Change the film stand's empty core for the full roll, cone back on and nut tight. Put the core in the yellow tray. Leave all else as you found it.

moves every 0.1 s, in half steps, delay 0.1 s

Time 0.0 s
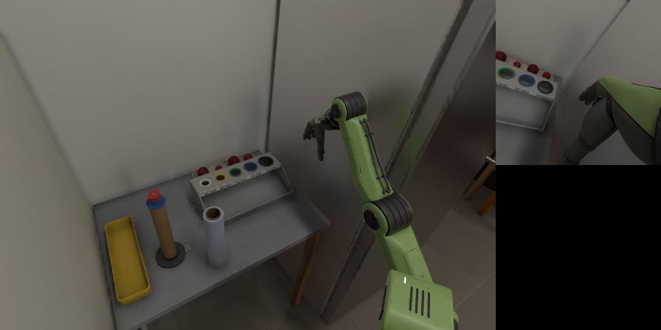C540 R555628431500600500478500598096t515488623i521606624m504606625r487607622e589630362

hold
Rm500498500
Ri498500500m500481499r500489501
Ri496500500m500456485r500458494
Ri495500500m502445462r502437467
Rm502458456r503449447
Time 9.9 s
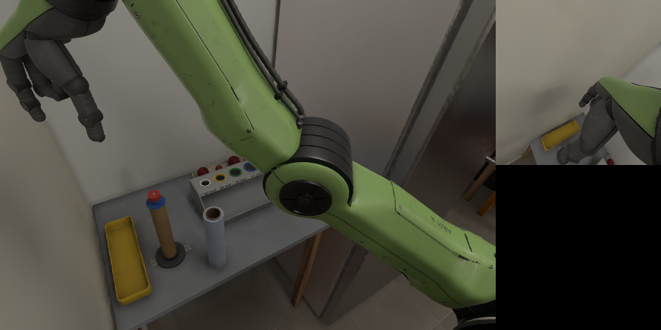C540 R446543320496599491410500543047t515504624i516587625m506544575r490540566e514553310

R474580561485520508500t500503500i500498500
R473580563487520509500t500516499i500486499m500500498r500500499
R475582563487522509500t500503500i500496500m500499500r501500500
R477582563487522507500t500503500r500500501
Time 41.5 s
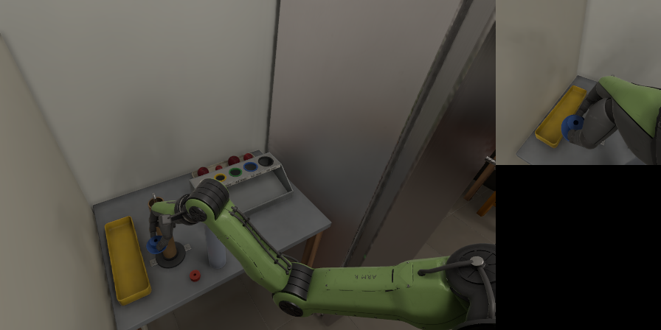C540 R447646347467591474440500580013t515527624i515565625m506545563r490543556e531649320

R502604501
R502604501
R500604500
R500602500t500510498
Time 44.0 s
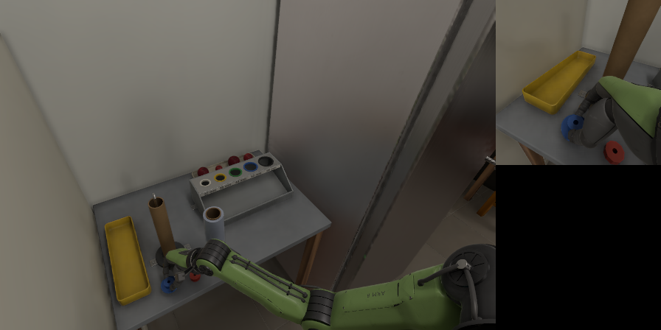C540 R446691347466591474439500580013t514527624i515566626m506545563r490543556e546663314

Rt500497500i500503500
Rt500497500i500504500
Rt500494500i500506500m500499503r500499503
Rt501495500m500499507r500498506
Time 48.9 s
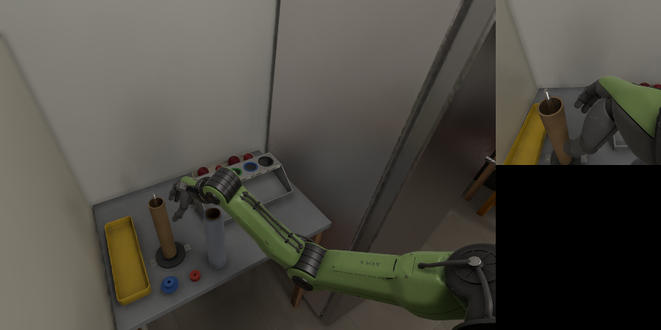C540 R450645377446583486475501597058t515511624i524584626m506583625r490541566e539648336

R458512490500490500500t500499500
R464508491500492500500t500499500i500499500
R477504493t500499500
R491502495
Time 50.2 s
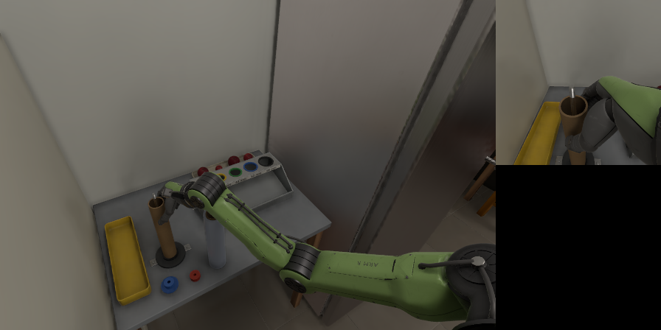C540 R441648375447583482469500595041t515518624i524574626m506574625r490541566e534645333

Rt500499500i500499500m500495500
Rm500495500
Rt500503499i500497499m500499499
Rt501512499i499493499m500497499r500500498
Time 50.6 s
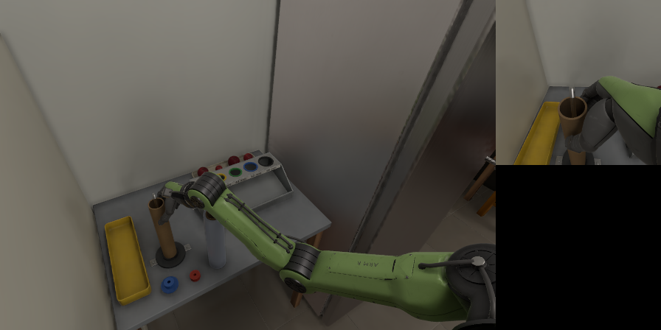C540 R441648375447583482469500595038t515517624i524571626m506570626r490541566e534645333

Rt501516497i499492498m500496498r500500497
R498496499t501512498i499494499m500496499
R500486500t501512498i499492499m500495499r500500497
R500472500t501512498m500495498r500500497
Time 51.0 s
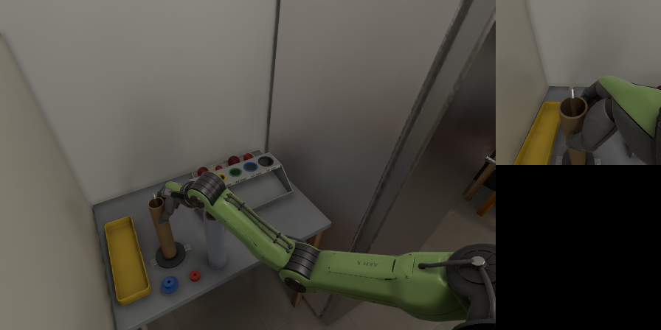C540 R441647375447583482469500595036t515520624i524571626m506570625r490541563e533644333

R500458500i499492498
R500448500t501513498m499494498r500500497
R500432500t502515497i499491498
R500416500t502517497m500493498r500501497
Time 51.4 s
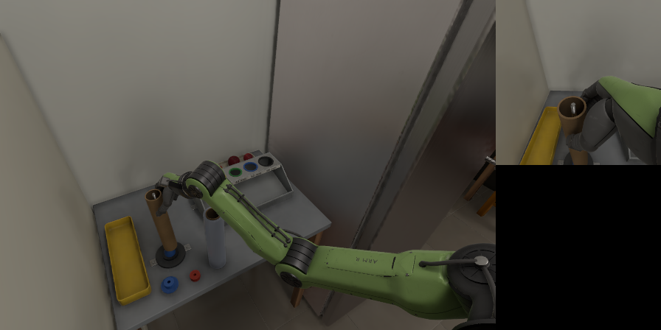C540 R441636375447583482469500595035t514519624i524570625m506570625r490541559e530639335

R501404498t502518496i499490498m500493498
R501400498500498500500r500501498
R501400498r500501498
R498400499500498500500
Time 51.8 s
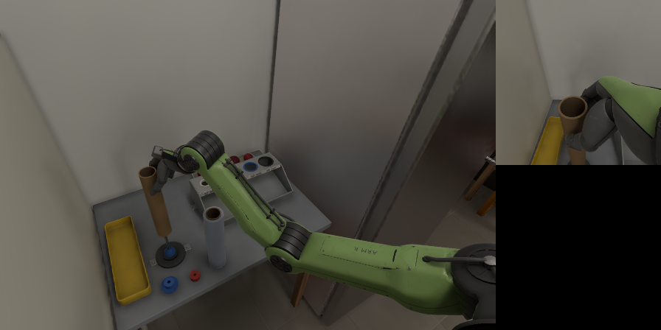C540 R441615375447583482468500595035t515520624i524570626m506570625r490542557e523626337

R498400499500498500500
R500398500500498500500
R500400500500496500500
R500404500
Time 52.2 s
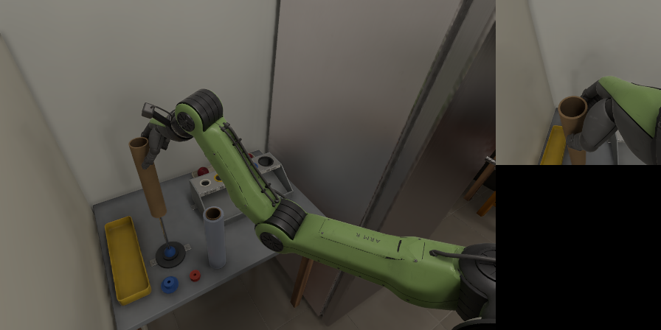C540 R441593375448583481466500594035t515520624i524570626m506570625r490542556e518609339

R500412500500496500500
R500426500
R501446498502498501500
R501464498502498501500
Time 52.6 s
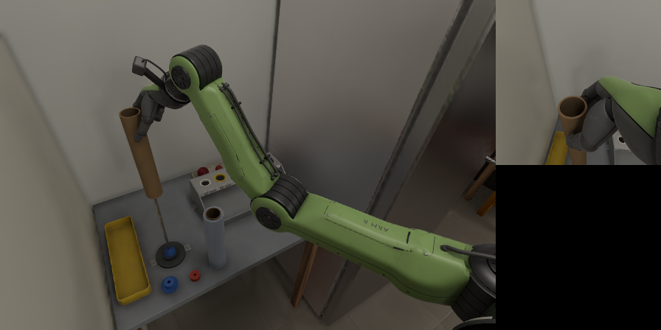C540 R441577375448583480464500593035t515520624i524570626m506570625r490542556e516595339

R500482500
hold
hold
R489500504503496499500
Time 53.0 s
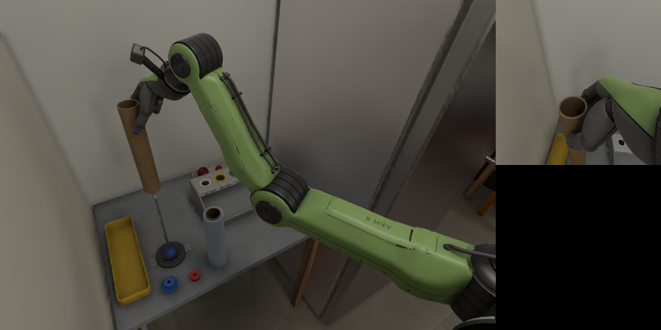C540 R441575375448583480464500593035t515520624i524570626m506570625r490542556e516593339

R478498509506492496500
R462498512511486496500
R452500516516480495500
R451508513521476493500
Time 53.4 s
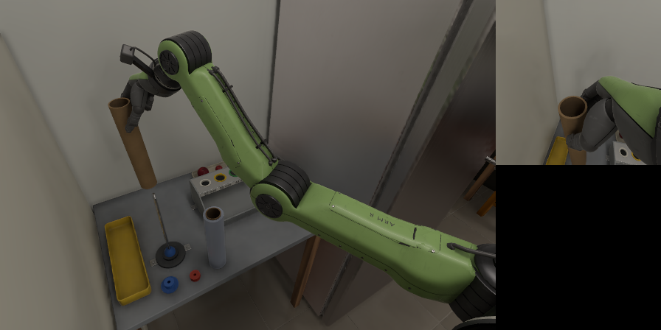C540 R433575378453586481454494589035t515520624i524570626m506570625r490542556e516585338

R455518509523476494500
R463532502524476492500
R471540495527476491500
R479546489527476491500
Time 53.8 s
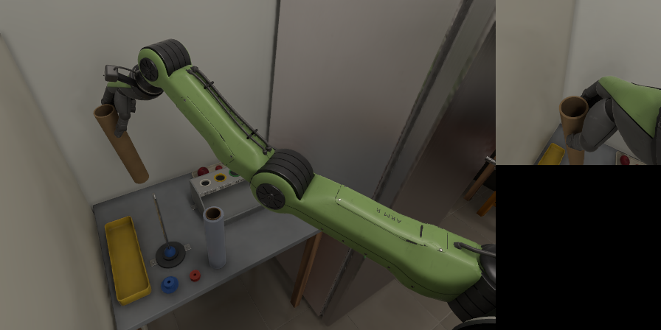C540 R425581378462592490438483576035t515520624i524570626m506570625r490542556e515581336

R485552486527476491500t503517497r500501500
R489558481525478490500
R492558480524478492500
R493560479526476493500
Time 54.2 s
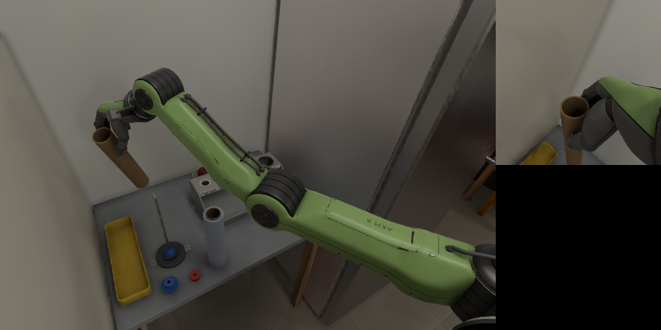C540 R423594375469595502424474560035t516520624i524570626m506569625r490543556e513593335

R493562479527476491500
R493562479525476490500
R495562479525476490500
R496562478524476492500
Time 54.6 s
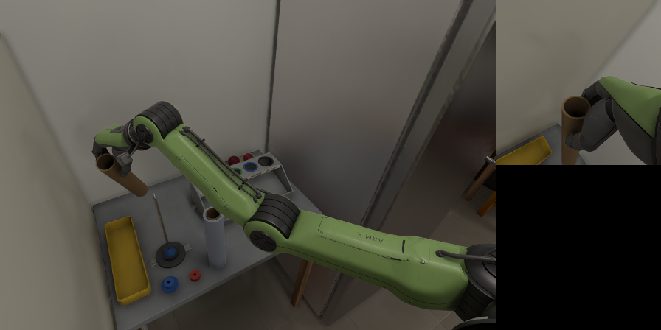C540 R422608372474595516413470539035t516520624i524570626m506569625r490543556e513607332

R494564477526476493500
R494566477526476493500
R493566479526476493500
R493566479526476493500
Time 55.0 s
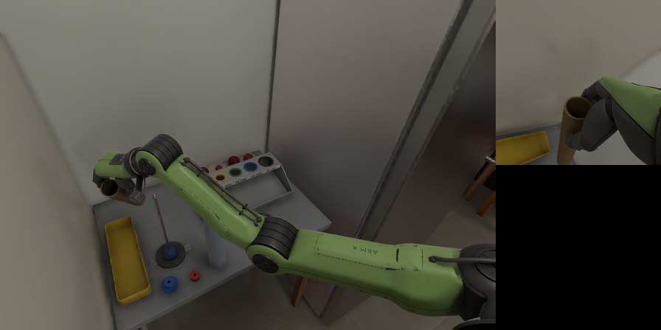C540 R420622367476592530406470517035t516520624i524570626m506569625r490543556e515619328

R496568478526476493500t500517496m500495498
R496568478526478493500
R496568478526478493500
R494570477527476496500
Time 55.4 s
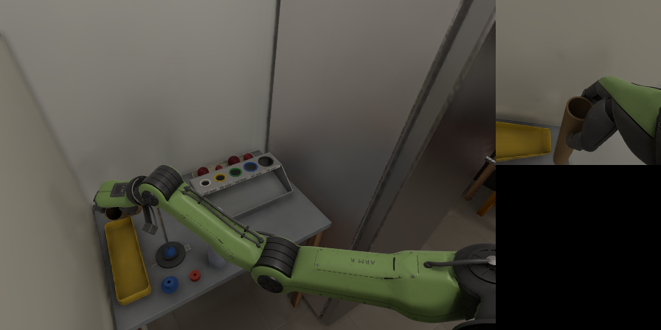C540 R419637363474587543404474494034t515520624i524570626m506569625r490543556e517629323

R496572478527476496500
R496572478528478494500
R497572476529478497500
R497572476529478497500
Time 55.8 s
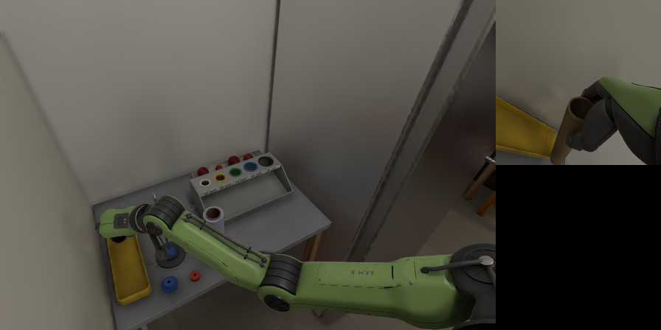C540 R418653359469577555406481473034t515520624i524570626m506569625r490543556e521638318

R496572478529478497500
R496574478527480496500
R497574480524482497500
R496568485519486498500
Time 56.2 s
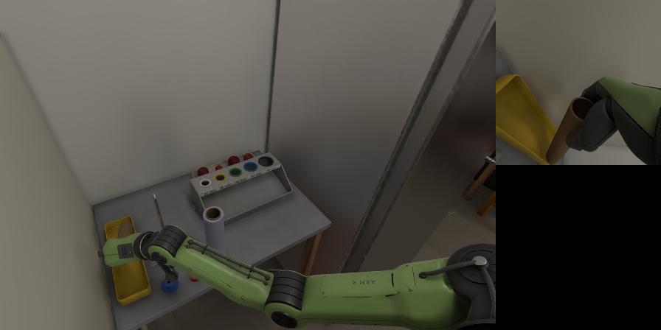C540 R416668354462566565411492456034t515520624i524570626m506569625r490543556e524644314

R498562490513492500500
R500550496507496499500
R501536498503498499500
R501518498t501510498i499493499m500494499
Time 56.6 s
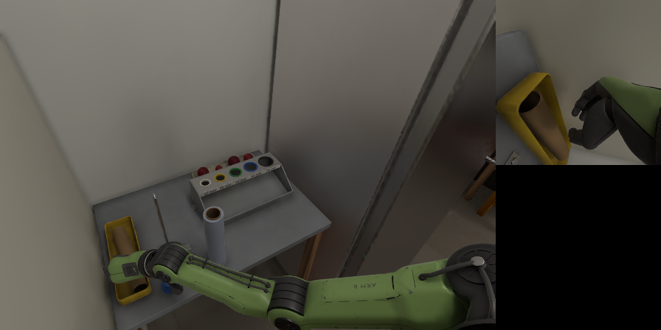C540 R416679353460562568412495452013t516535621i523561624m506564623r490543556e525646313

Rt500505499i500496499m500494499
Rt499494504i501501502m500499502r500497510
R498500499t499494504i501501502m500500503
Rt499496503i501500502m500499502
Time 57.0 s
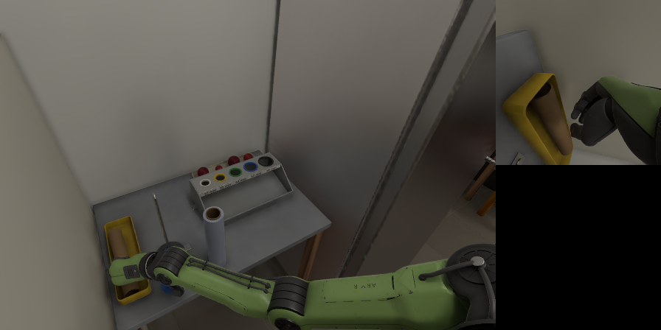C540 R416680353460562568412495452012t515533624i524560625m506561625r490540563e525646313

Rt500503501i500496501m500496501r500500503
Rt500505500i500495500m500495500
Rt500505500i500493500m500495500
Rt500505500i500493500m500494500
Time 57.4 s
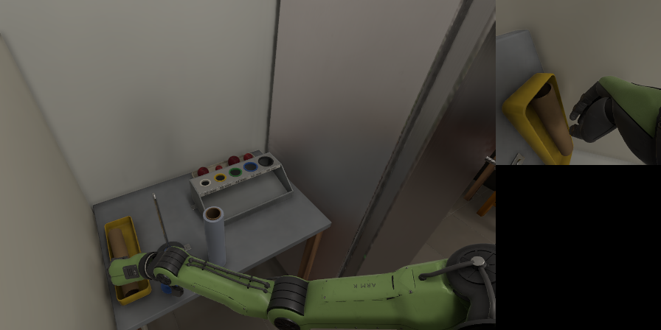C540 R416680353460562568412495452004t515537624i524555626m506556626r490540566e525646313

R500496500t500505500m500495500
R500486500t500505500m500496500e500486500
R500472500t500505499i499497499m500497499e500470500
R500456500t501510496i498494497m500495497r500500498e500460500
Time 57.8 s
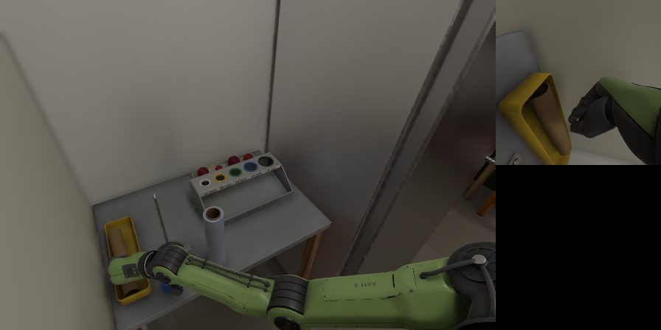C540 R416678353460562568412495452000t515541625i524551626m506551626r490540566e525645313

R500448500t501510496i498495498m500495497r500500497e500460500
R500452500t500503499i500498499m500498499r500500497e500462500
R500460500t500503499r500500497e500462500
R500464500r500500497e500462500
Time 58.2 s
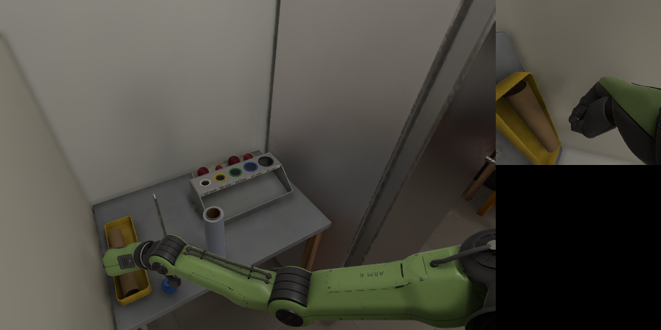C540 R416666353460562568412495452000t515542624i524550625m506550625r490540563e525634313

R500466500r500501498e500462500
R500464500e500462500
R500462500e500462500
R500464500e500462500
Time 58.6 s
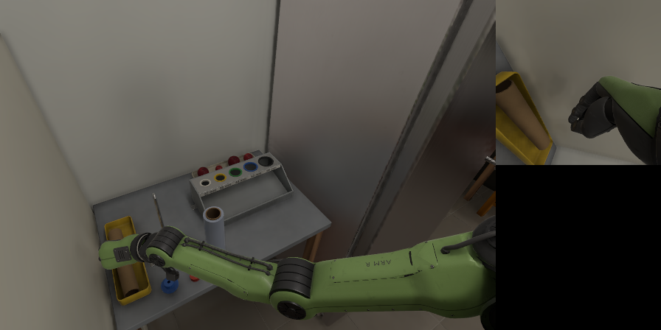C540 R416658353460562568412495452000t515542624i524550625m506550625r490541561e525626313

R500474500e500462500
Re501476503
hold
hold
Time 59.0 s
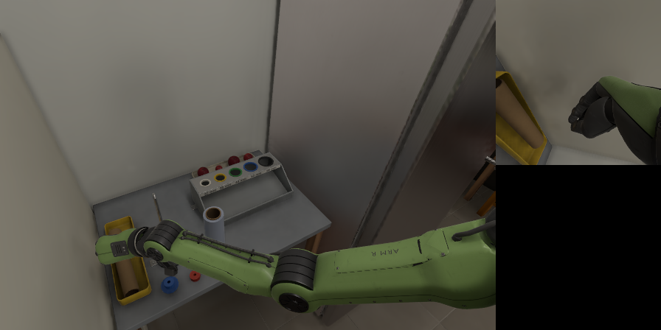C540 R416655353460562568412495452000t515542624i524550625m506550625r490541561e525620313

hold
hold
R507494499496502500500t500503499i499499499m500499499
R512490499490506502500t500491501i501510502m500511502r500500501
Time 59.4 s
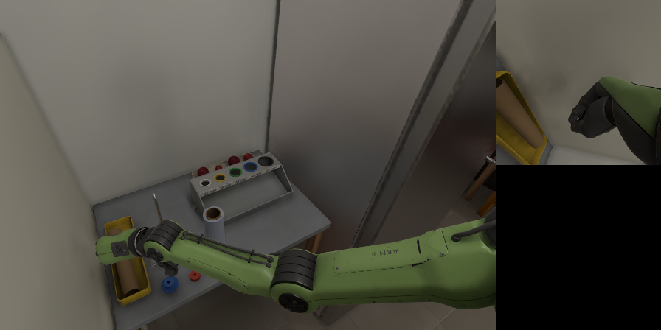C540 R416655353460562567412495453000t515542624i524550625m506551625r490541561e525621313

R519488498484510501500t500472502i503528503m501528503r500499504
R525482499477514502500t500461501i502538501m500538501r500499505
R531476500474516503500t500468499i499527499m500528499r500499504
R534476499472518502500i497518497m499518497
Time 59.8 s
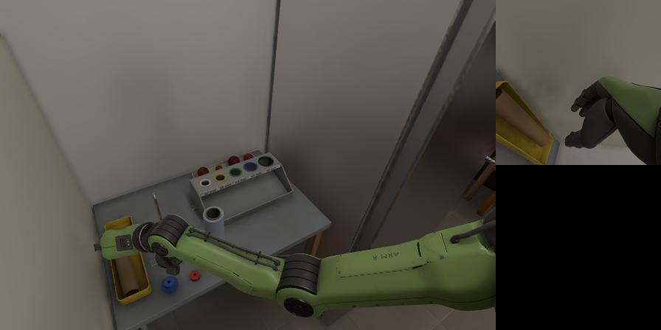C540 R421652353464571561409488461054t515512626i526581628m507582627r490540565e528624312

R536476500470520503500
R536474500470522503500
R536474500471520503500m500501500
R536474500472522502500
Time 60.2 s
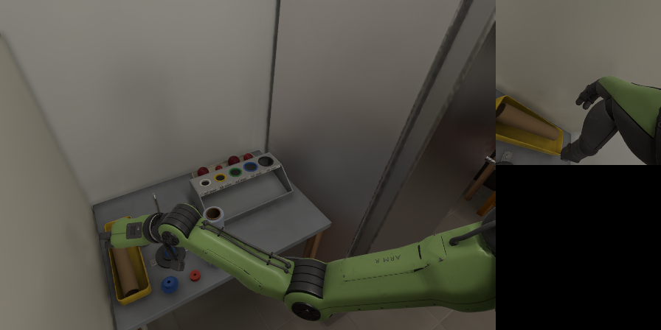C540 R430646352471583547404478481077t515501624i524593625m506593625r490540566e533629312

R536476500472522502500
R535476502472522502500
R535476502472522502500
R538476501472524502500
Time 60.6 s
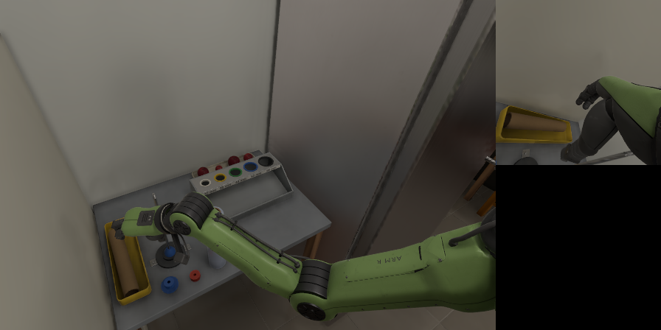C540 R438641351477592533403474503077t515501624i524593625m506593625r490540566e536631314

R538478501474524503500
R537478503474524503500
R537480507474526503500
R538482510474526503500
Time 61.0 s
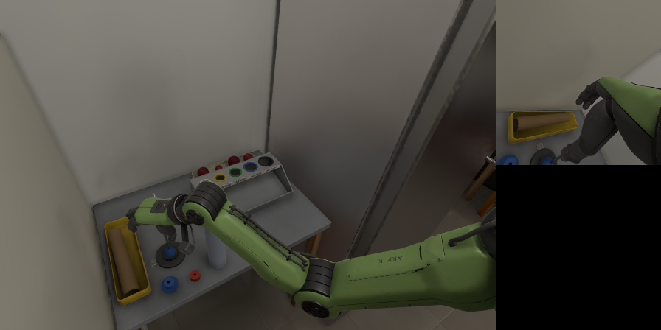C540 R446637351479596518407475526077t515501624i524593625m506593625r490540566e539632316

R538484510476526503500
R537486512478528504500
R538488514479528503500
R538488517479528503500
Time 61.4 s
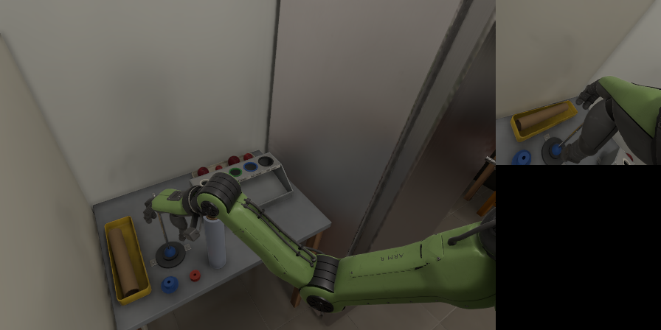C540 R454634353478598505416479549077t515501624i524593625m506593625r490540566e542634319

R537492519480530503500
R538494522480530503500
R537494523482530504500
R539494524482530504500
